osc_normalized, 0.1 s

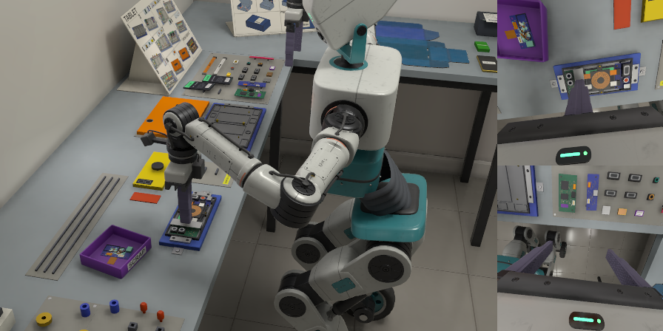R 285 -360 964, 0 0 -100, 0 -100 0, 128. L 367 458 866, 0 0 -100, 6 -100 0, 0. Base. Camera -58 1503 1726, 21 -82 -54, -96 -26 2

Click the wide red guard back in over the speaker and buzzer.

[0.000, 0.000, 0.000, 0.000, 0.000, 0.000, -1.00, 0.046, -0.028, 0.032, 0.000, 0.000, 0.000, 0.38, 0.000, 0.000, 0.000]
